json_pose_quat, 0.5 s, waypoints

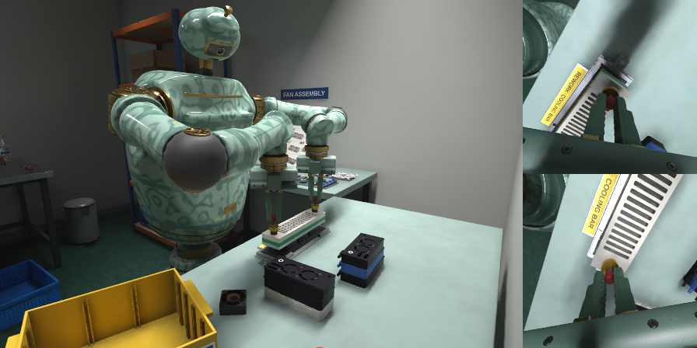R 338 -68 915, 0 0 -100, 87 50 0, 12. L 370 135 915, 0 -1 -100, 97 26 0, 12. Base. Camera 671 -682 1179, -50 84 -22, 86 51 -1
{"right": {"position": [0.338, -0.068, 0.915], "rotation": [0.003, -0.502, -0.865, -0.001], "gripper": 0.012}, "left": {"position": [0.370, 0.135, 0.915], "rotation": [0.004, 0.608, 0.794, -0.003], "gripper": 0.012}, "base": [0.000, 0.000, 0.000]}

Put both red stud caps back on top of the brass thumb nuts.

{"right": {"position": [0.338, -0.068, 0.908], "rotation": [0.002, -0.502, -0.865, -0.002], "gripper": 0.000}, "left": {"position": [0.370, 0.136, 0.907], "rotation": [0.005, 0.608, 0.794, -0.003], "gripper": 0.000}}
